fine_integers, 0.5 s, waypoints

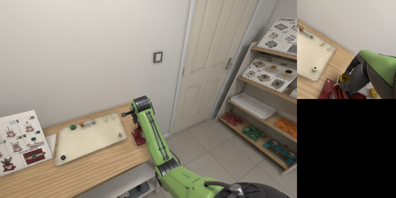R 607 -199 1051, 2 -1 -100, 99 -14 2, 10, tips 15 29 125, 15 64 125, 7 45 70, -10 42 62. Base. Camera 127 -41 1581, 71 -36 -61, -46 -89 0
60750,-19896,105104,23534,20536,139,1011,1507,2941,12468,1539,6418,12539,680,4487,6968,-1006,4201,6175,0,0,0

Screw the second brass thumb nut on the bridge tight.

60755,-19848,105121,23541,20520,134,857,-147,3194,12455,3049,6177,12521,678,4483,6884,-1004,4199,6184,-2,0,2
